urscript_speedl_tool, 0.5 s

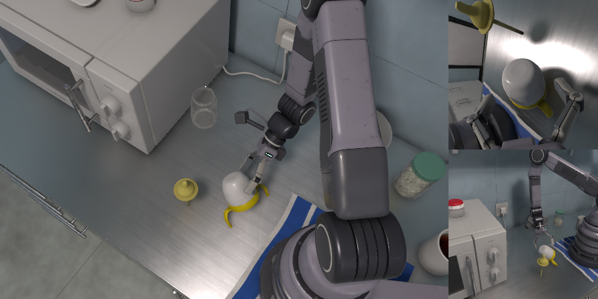R 65 803 356, -50 70 -51, -3 58 82, 86. Camera 874, 2 88 47, 100 -2 0

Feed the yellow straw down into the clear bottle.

speedl(in_tool([0.104, -0.042, -0.033, -0.13, 0.30, -0.70]), a=5)
rq_move(16)
